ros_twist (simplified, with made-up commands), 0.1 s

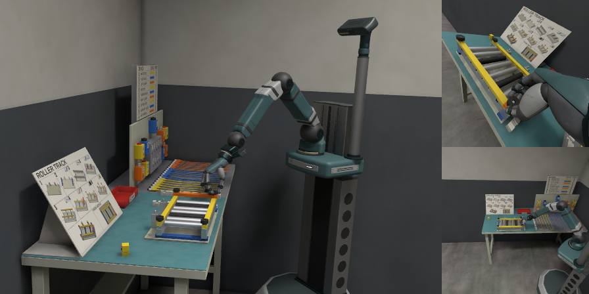R 686 119 95, 7 28 -96, 98 -21 1, 19, tips 12 28 124, 23 60 124, 3 64 124. Base. Camera 1641 1640 628, -53 -83 -19, -84 53 4

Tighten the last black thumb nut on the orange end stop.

twist: {linear: {x: 0.000, y: 0.000, z: 0.000}, angular: {x: 0.00, y: 0.00, z: 0.00}}
gripper: {position: 0.026}
thumb: {thumb_x: -0.002, thumb_y: -0.022, thumb_z: 0.001}
index: {index_x: 0.001, index_y: 0.018, index_z: 0.001}
middle: {middle_x: -0.003, middle_y: 0.026, middle_z: 0.000}
cmd_vel: {linear: {x: 0.000, y: 0.000}, angular: {z: -0.01}}
